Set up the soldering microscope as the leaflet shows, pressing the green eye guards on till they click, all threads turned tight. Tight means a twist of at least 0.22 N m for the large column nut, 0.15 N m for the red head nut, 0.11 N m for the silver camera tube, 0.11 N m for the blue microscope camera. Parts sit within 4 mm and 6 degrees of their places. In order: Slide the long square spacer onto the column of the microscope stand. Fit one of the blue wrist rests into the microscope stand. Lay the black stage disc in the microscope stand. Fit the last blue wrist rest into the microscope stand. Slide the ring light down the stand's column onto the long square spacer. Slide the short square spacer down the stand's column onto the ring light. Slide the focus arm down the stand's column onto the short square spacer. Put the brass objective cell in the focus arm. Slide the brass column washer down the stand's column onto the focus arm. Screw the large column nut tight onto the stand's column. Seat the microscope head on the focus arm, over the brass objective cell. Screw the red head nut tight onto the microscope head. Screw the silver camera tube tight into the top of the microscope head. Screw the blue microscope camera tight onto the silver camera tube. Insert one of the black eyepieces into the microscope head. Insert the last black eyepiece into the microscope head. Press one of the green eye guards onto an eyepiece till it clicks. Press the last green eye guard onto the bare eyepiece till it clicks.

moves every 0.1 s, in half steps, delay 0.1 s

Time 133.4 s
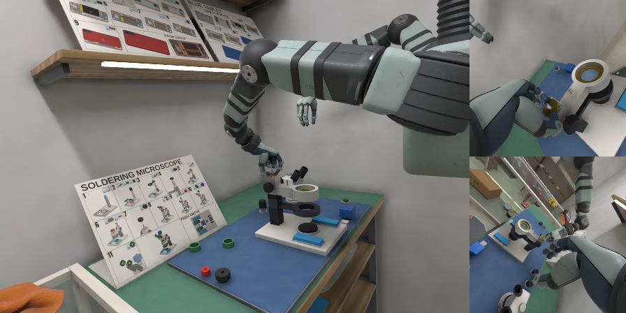C510 R567518494500600500428500431042t513512604i520567605m506567605r492534555e645450477 L526555457510599486418500443017t514481591i514442592m505462554r492465548e517477389

Lt500501500i500499500
hold
Lt499502500i499498500
Lt499505500i499495500m500501504r500501503
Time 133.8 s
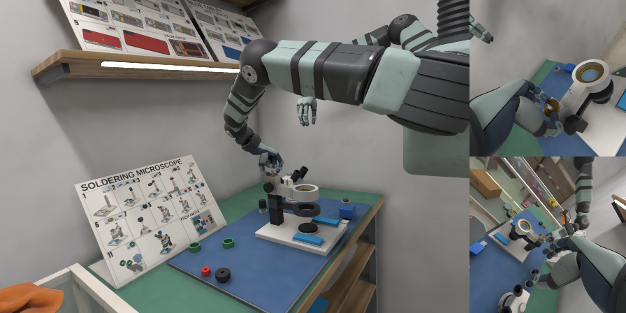C510 R567518494500600500428500431042t513512604i520567605m506567605r492534555e645450477 L526555458510599486418500443019t514483591i514440592m505462554r492465549e517477389

Lt499506500i499493500m500501506r500501505
Lm500501506
Lm500500504r500500504
hold
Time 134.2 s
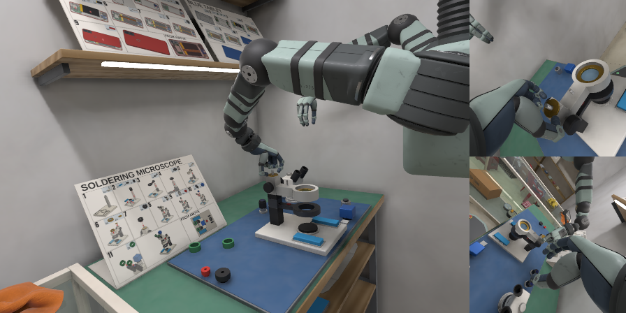C510 R567518494500600500428500431042t513512604i520567605m506567605r492534555e645450477 L526555458510599486418500443027t513488591i513434592m505464561r492466554e517477389

hold
Lm500500501
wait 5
L498484499
L496470499
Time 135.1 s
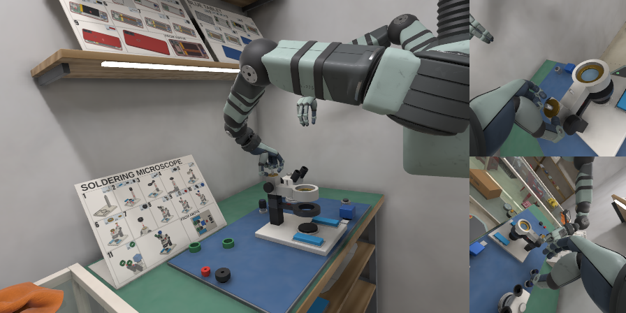C510 R567518494500600500428500431042t513512604i520567605m506567605r492534555e645450477 L525553458510599486418501443027t513488591i513434592m505464562r492466555e517477389

L498474499
hold
L501498496
hold
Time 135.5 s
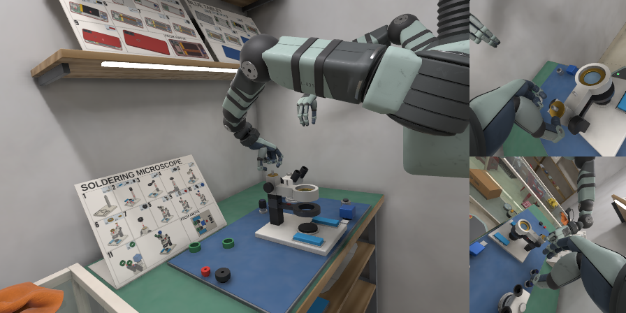C510 R567518494500600500428500431042t513512604i520567605m506567605r492534555e645450477 L525551458510599486418501443027t513488591i513434592m505464562r492466555e518475388

hold
Lt501501503i500497504m500500504
Lt501507510i501490511m499496519
Lt501515512i502482512m499477536
Lt501519509i504482507m500456537
Lt501515503i505492502m501453522
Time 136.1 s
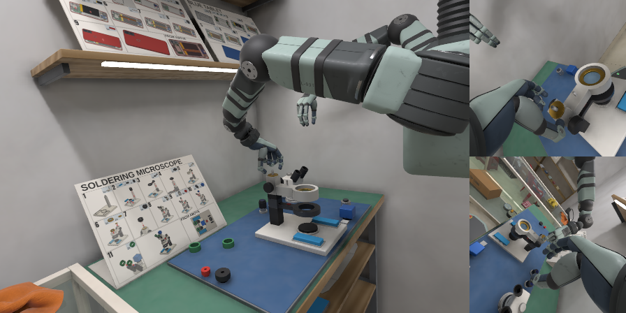C510 R567518494500600500428500431042t513512604i520567605m506567605r492534555e645450477 L525551458510599486418501443061t514503604i515414605m504443599r492466555e518475388

Lt499508500i505497500m501471506
Li503499500m501485500
Lt498501500
L499496496t499498501i501504501m500502500
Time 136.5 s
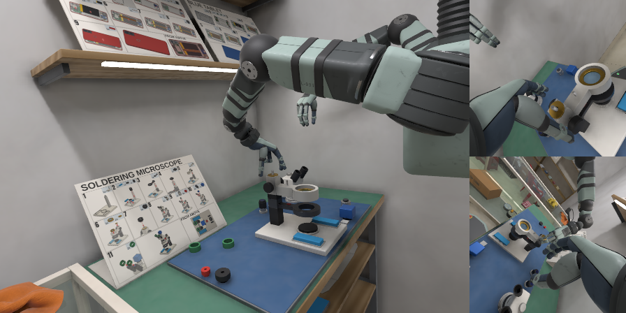C510 R567518494500600500428500431042t513512604i520567605m506567605r492534555e645450477 L525551458510599486418501443081t513510603i520411604m505412606r492466555e518475388

L495478489t499495501i500507501m500508499
L488458478502498501500t500492501i500510500m500511499
L473458453502496501500t500490501i500510500m500511500
L457470431503492503500t500490500i500510500m500507500
